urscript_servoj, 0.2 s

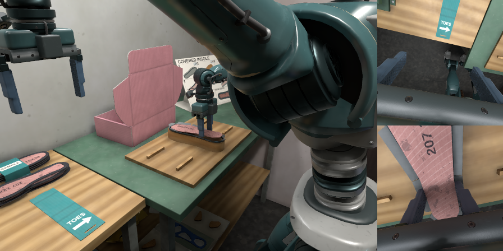R joints 74 46 -92 105 -101 82 -119, 418 -197 76, -7 -1 -100, -2 -100 1, 49. L joints -31 131 33 96 124 -81 26, 449 337 339, 0 0 -100, 0 -100 0, 110. Torso joints 453. Base. Camera -17 563 483, 51 -76 -40, -83 -56 1
servoj([1.2832, 0.8103, -1.6056, 1.8276, -1.7709, 1.4334, -2.0855]) # right
rq_move(141) # right
servoj([-0.5463, 2.2899, 0.5750, 1.6820, 2.1599, -1.4215, 0.4617]) # left
rq_move(0) # left
set_torso([0.453])
set_base([0.000, 0.000, 0.0000])

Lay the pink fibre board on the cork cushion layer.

rq_move(106) # right
set_base([0.000, 0.000, -0.0001])
